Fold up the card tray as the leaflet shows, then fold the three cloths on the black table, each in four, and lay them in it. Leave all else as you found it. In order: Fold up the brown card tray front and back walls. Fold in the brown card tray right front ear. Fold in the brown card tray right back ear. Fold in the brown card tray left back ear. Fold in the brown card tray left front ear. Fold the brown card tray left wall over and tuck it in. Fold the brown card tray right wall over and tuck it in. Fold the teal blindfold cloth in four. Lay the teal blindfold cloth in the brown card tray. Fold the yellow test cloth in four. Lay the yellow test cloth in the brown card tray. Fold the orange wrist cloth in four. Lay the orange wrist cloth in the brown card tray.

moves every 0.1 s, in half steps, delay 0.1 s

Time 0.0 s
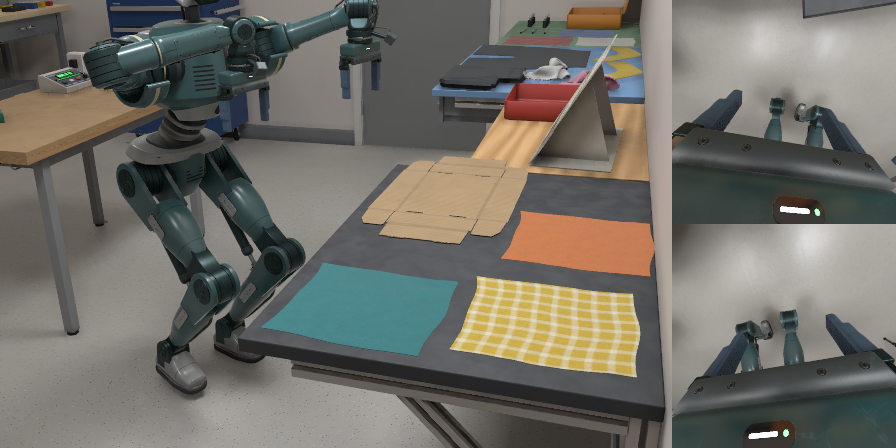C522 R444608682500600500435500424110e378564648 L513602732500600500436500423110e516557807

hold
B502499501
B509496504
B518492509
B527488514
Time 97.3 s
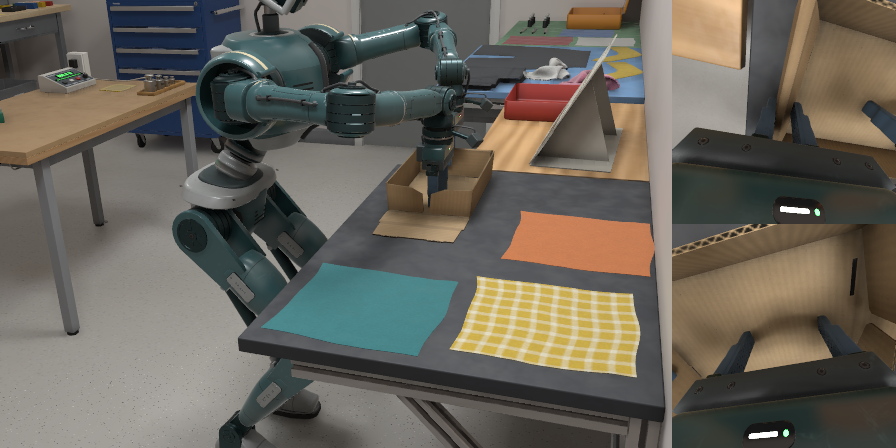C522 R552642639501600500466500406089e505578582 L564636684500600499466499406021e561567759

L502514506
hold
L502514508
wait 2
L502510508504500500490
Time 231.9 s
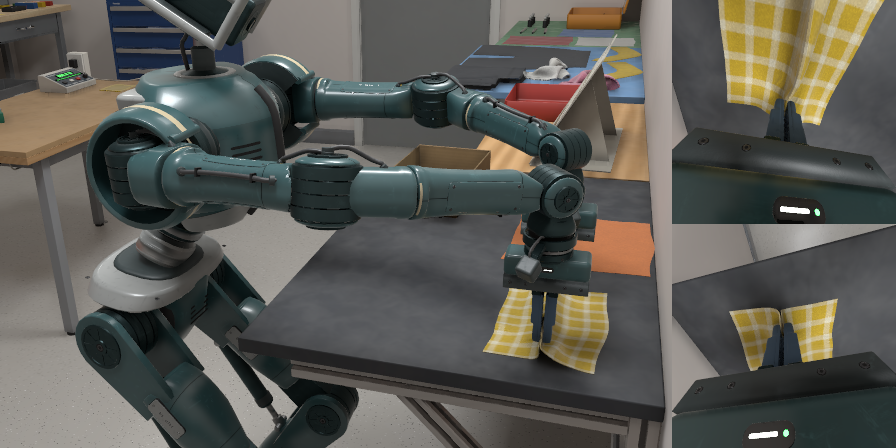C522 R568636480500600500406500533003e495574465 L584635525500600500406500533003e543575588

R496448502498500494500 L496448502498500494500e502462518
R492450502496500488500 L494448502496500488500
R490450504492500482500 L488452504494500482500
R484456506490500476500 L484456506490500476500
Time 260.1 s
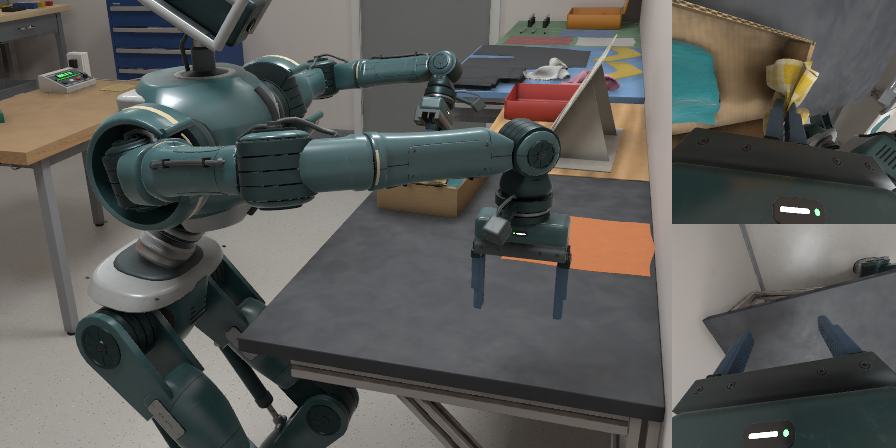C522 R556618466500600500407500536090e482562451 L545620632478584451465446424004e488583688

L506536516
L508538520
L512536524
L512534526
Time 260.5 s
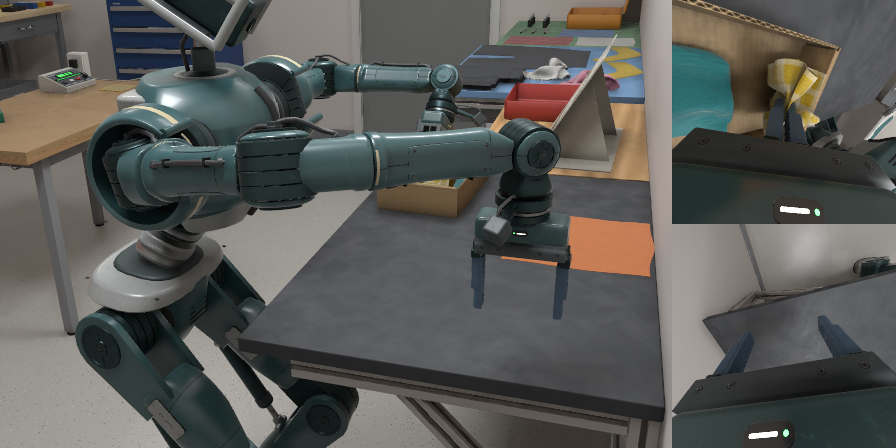C522 R556618466500600500407500536090e482562451 L547628636478584450465446424004e488582688

L512532528
L512530526
L512524526
L512520524
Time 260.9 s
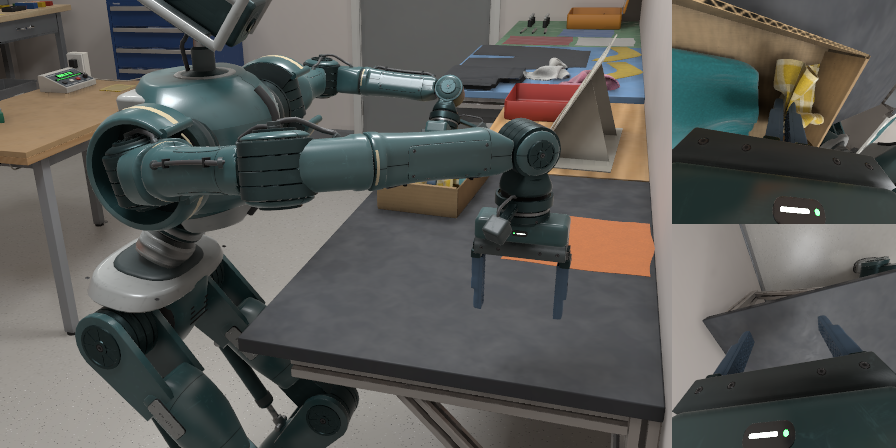C522 R556618466500600500407500536090e482562451 L549635641478584450465446424005e489582688

L510514520
L506510516
L504506510
hold
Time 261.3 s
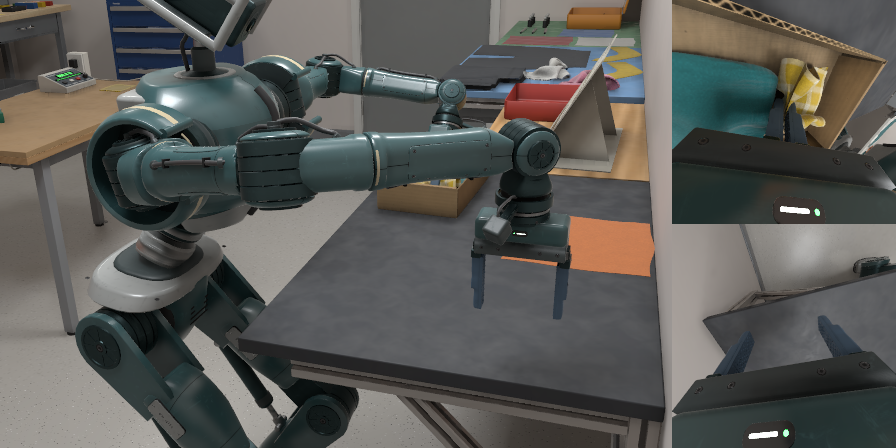C522 R556618466500600500407500536090e482562451 L551638645478584451465446424005e490582687

hold
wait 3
L500498500
hold
hold
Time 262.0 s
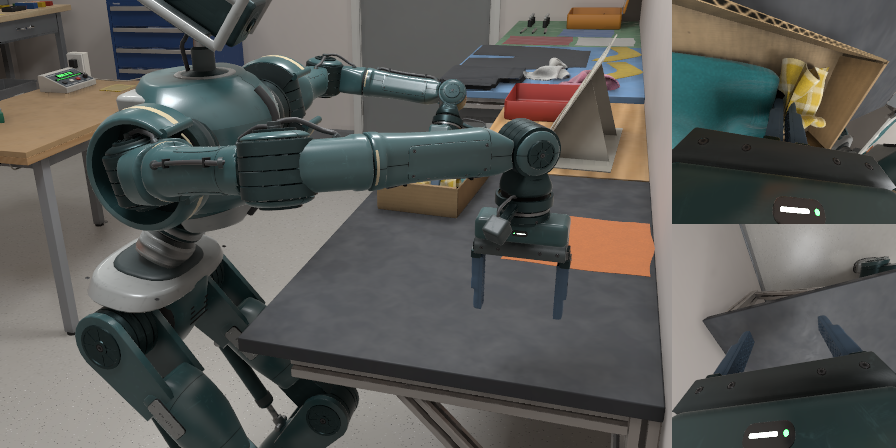C522 R556618466500600500407500536090e482562451 L551638646478584451465446424005e490582687

hold
L496480494
L494458486e494508500
L492440482
L490434480
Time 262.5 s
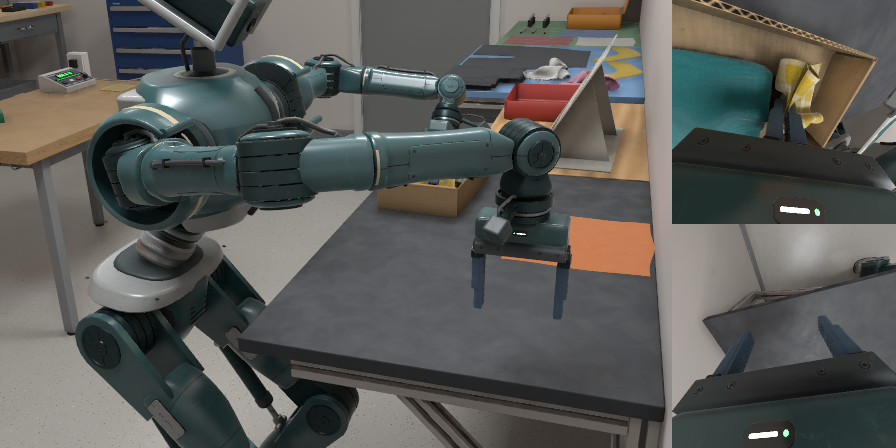C522 R556618466500600500407500536090e482562451 L551634644478584451465446423005e489582687

L488426476
L488420472
L486416466
L482420458
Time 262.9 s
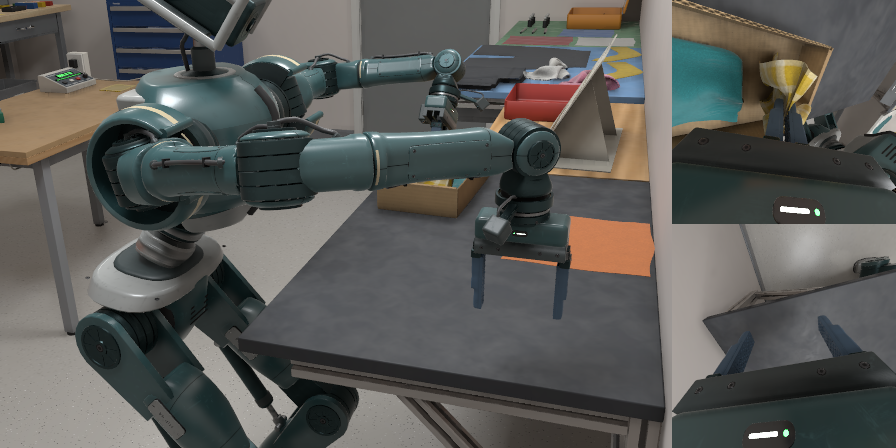C522 R556618466500600500407500536090e482562451 L548618639478584451465446423005e489582687

L478434448
L475448438
L485470420
L499490406500498500500
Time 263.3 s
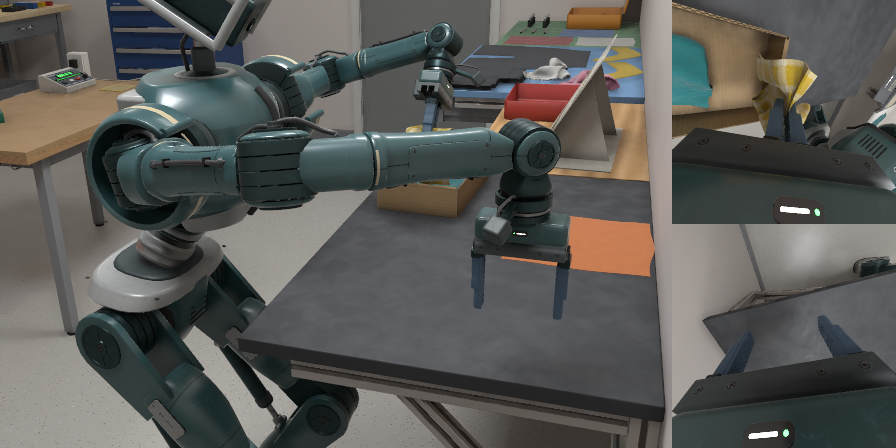C522 R556618466500600500407500536090e482562451 L544604629478584451465446423005e491581687

L507502400502496500500
L507504400
L507502400500496498500
L507502400502496498500
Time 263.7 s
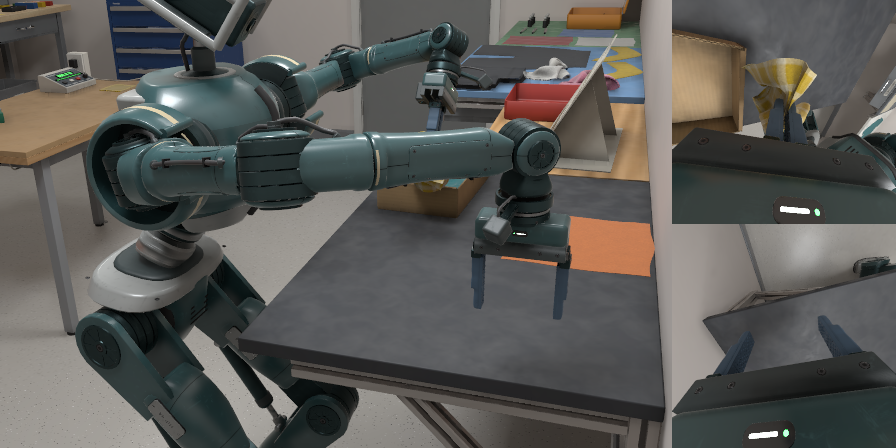C522 R556618466500600500407500536090e482562451 L544603608479585452466447422005e502577683

L507500400e564470459
L507502400502498500500e564466455
L507500400502496498500
L507502402
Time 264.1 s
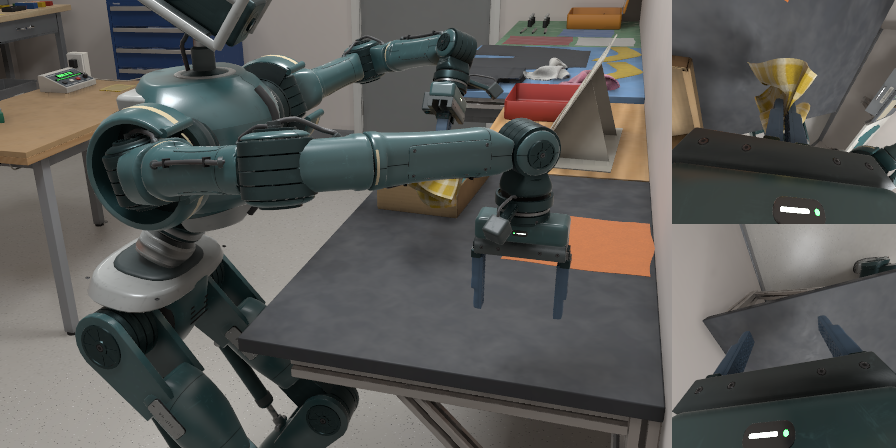C522 R556618466500600500407500536090e482562451 L545603587480586453467449420005e516571674

L497504404
L485506406
L479506408e545476438
L477506408
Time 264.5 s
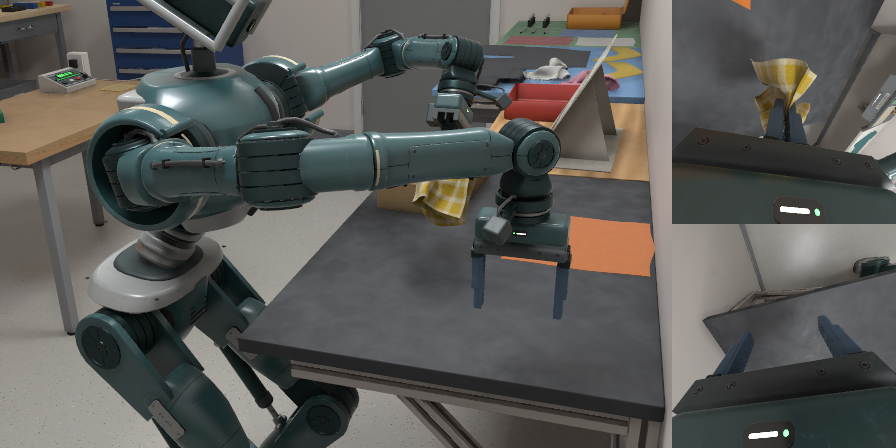C522 R556618466500600500407500536090e482562451 L545604566481587454468450419005e528566662

L479506408
L479506408
L479506408e533480420
L477506406e529478416
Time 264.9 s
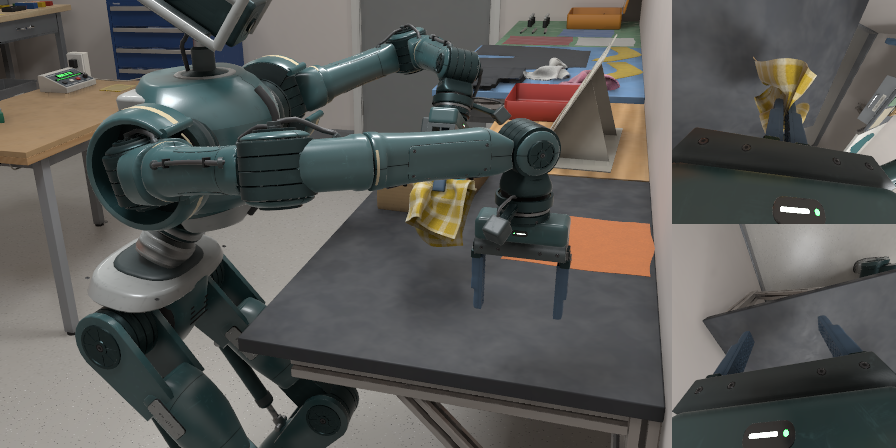C522 R556618466500600500407500536090e482562451 L540605547482587454468450419005e537562646

L477506406
L479506408
L479506408
L479506408e509490410
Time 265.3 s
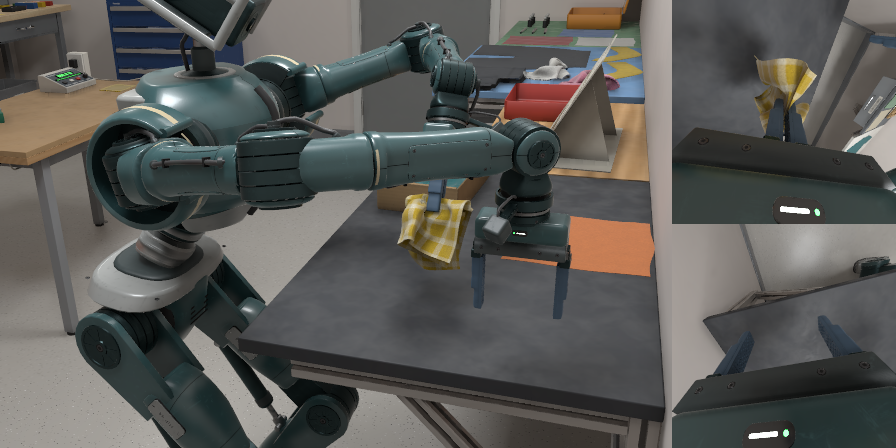C522 R556618466500600500407500536090e482562451 L535607527482587454468450419005e543558628

L479506408e503492412
L477506410498498500500e499498414
L473514414494498502500e497508424
L473520422490500504500e497516438
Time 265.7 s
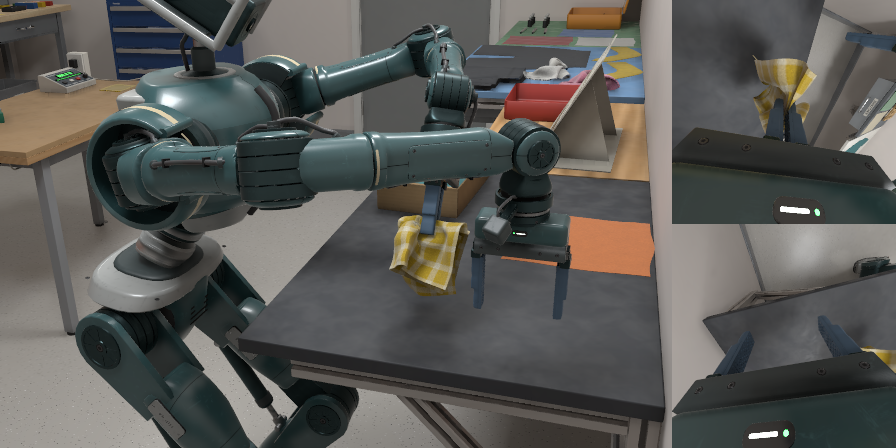C522 R556618466500600500407500536090e482562451 L531608507482587454468450419005e544557608

L475528434490500504500e498520448
L479532446
L486534464
L492534482
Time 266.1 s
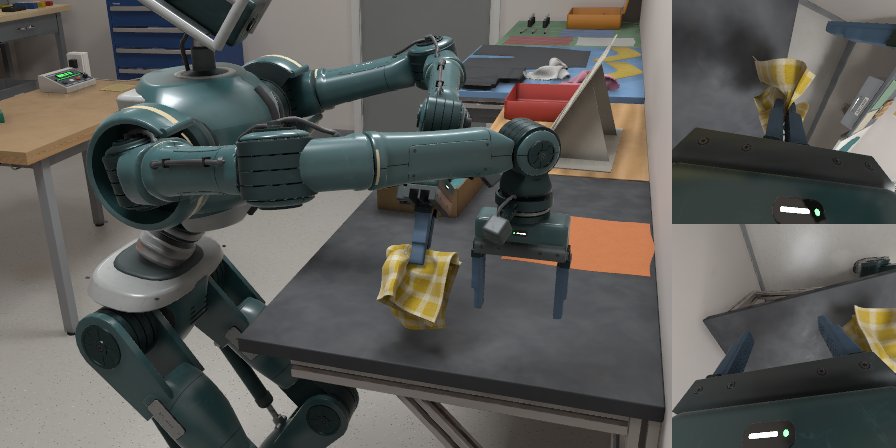C522 R556618466500600500407500536090e482562451 L526614493480584449470445422005e543560595

L500534498
L504536512
L510534526
L514534536
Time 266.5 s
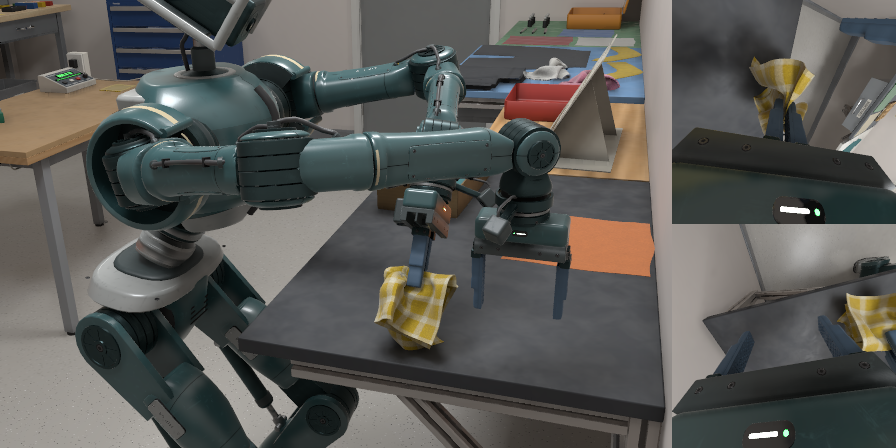C522 R556618466500600500407500536090e482562451 L525621492480584449470445422005e544564594

L516532544
L518534550e508508544
L521532554
L520530552
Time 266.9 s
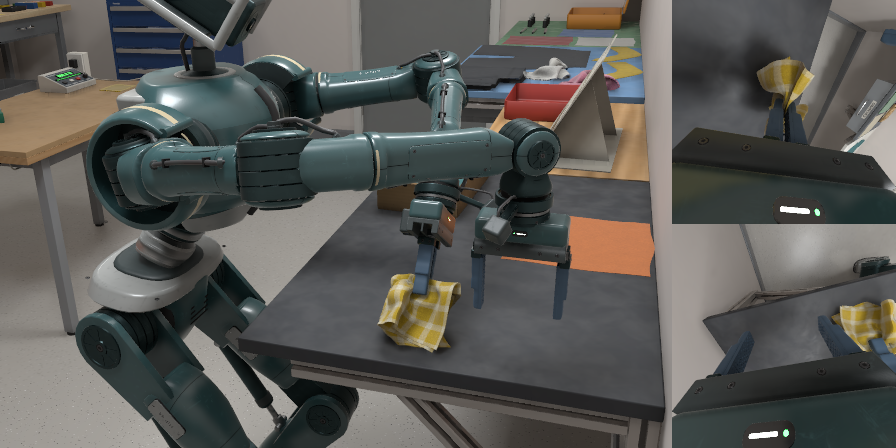C522 R556618466500600500407500536090e482562451 L528628500480584449470445422005e546567602

L521530554
L523528556
L521524554
L520522552
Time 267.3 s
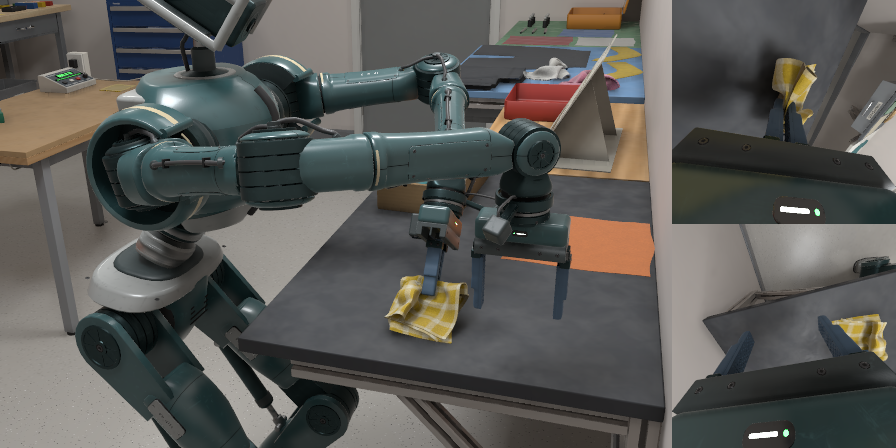C522 R556618466500600500407500536090e482562451 L533634512480584449470445422005e547571613

L520516550e496502546
L516510544e496502536
L510504526
hold
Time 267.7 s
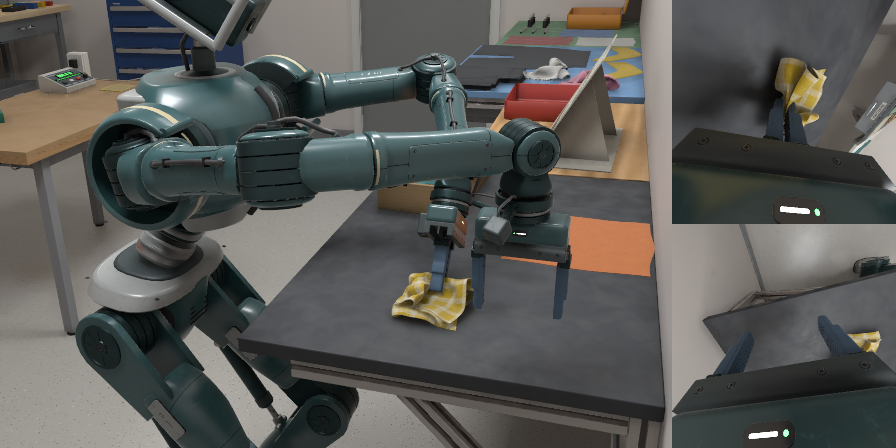C522 R556618466500600500407500536090e482561451 L537638522480584449470445422005e546572623

hold
hold
hold
L498496496500500500510
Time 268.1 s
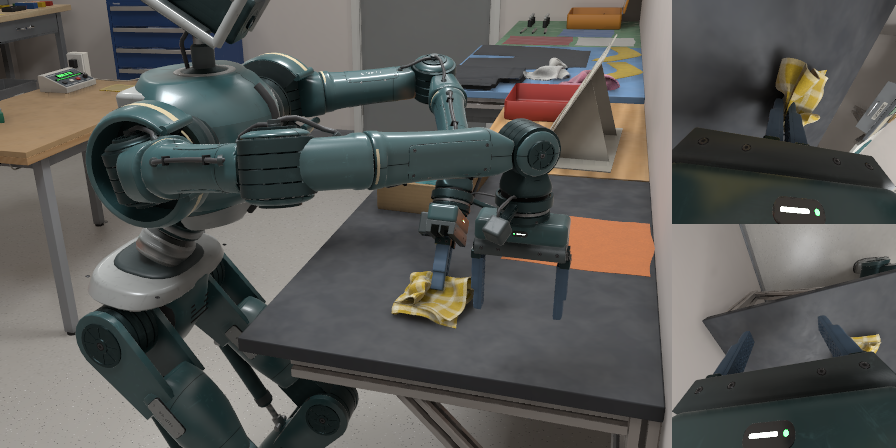C522 R556618466500600500407500536090e482561451 L537638523480584449470445422005e546573624

L496492492500500500521
L498490494
L500492500500500500511
L504492512
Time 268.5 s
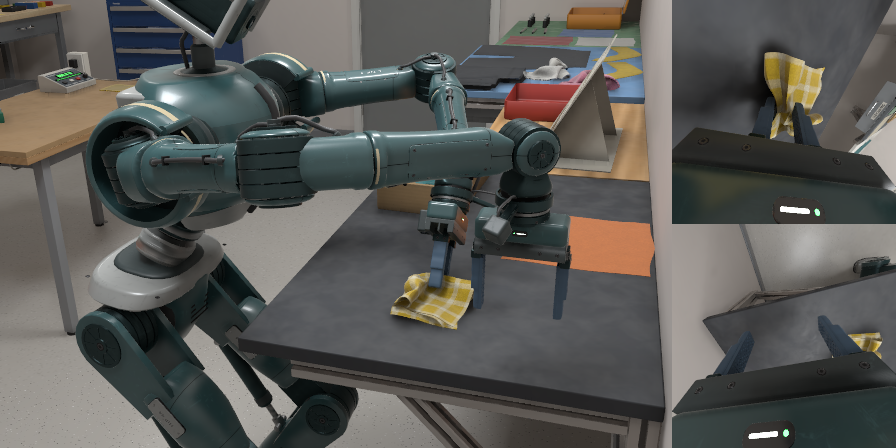C522 R556618466500600500407500536090e482561451 L537637522480584449470445422030e546572623

L508492520
L510490526504500498500
L512488528508500496504
L510478528516500494500
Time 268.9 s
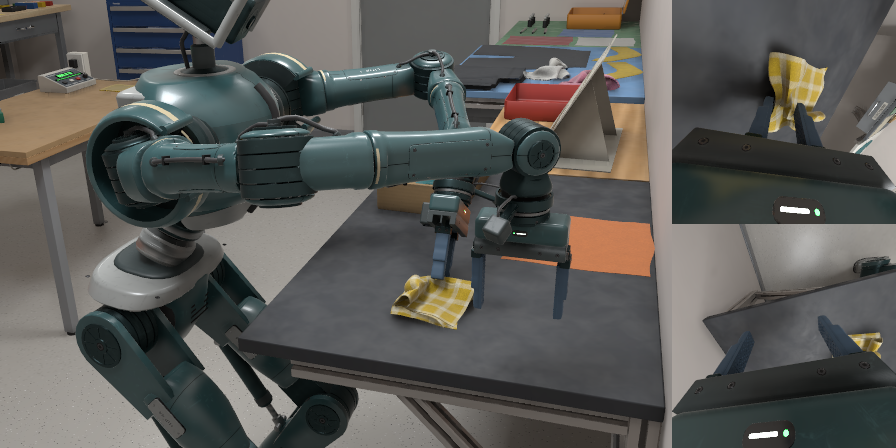C522 R556618466500600500407500536090e482561451 L539635527481585451469447421034e546571627

L508466524524500492500
L504450512528500490500
L502440500530500488504e494432450
L496440488532500488500e489430434
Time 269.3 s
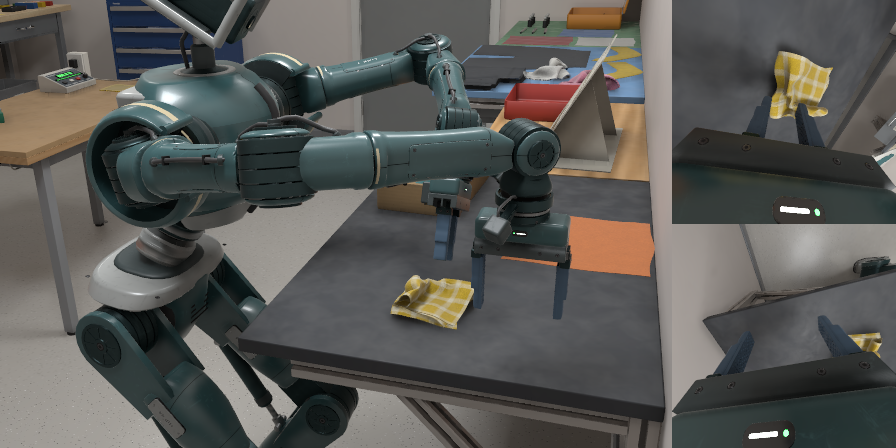C522 R556618466500600500407500536090e482561451 L540627531487593466466463413038e545563625

L492444478532500488500
L488456466532500488500
L484470458530500488500
L482484454526500490500
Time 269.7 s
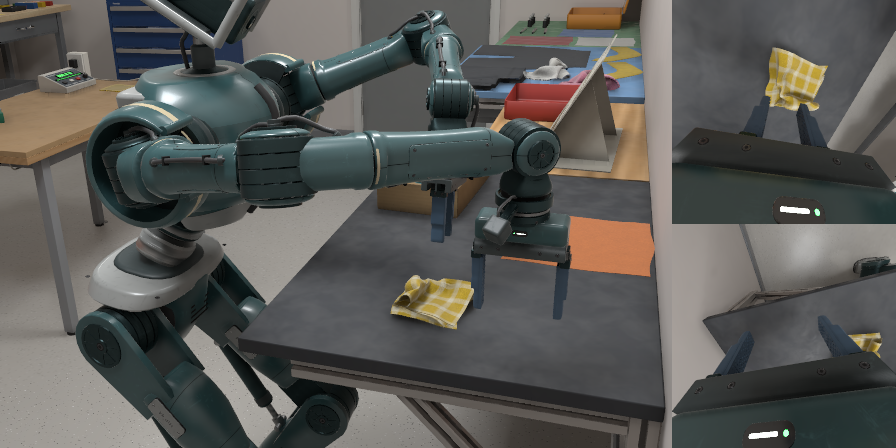C522 R556618466500600500407500536090e482561451 L538616525495599488464487407038e542550609

L484494458520500492500
L490500474
L496502490
hold
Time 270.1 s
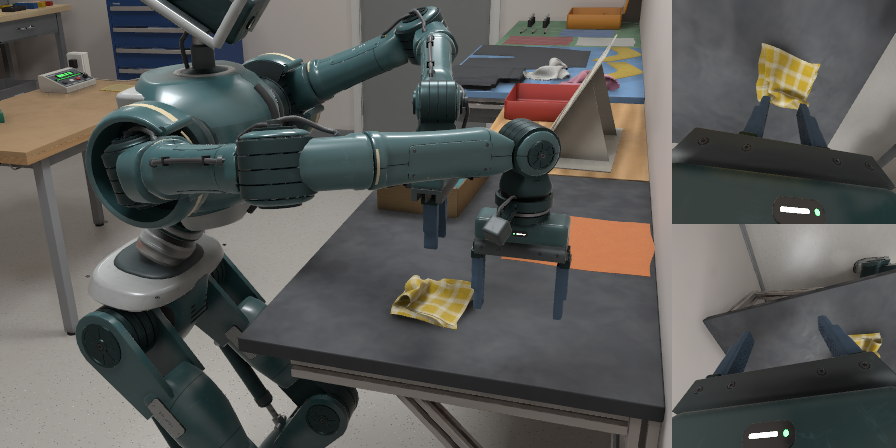C522 R556618466500600500407500536090e482561451 L535614518500600500464500407038e538547592

hold
L498502498500516500503
L496506496500532500504e500504494
L492508494500538500500
